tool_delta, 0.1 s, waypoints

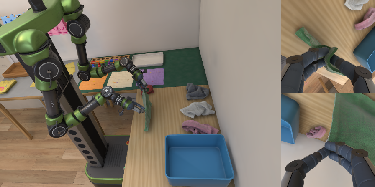R -132 847 788, 70 71 8, -37 26 89, 0, tips 0 -5 143, 12 3 144, -12 7 145. L -114 865 999, 32 86 -39, 54 -50 -67, 0, tips 0 7 143, 12 -7 145, -12 -8 145. Base. Camera 1062, -11 66 74, 99 17 0

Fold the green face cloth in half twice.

R498492545499499499500t500509495i500495498m500491496 L526507538501499500500t500491495i500508497m500510496 B500500500
